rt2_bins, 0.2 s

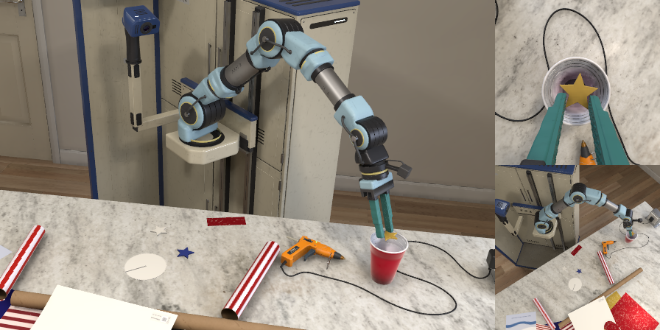R 862 -76 141, 37 2 -93, 8 -100 1, 27. Camera 1565 -1112 966, -67 56 -48, 62 78 4

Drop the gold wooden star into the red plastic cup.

0 128 128 128 128 128 128 40
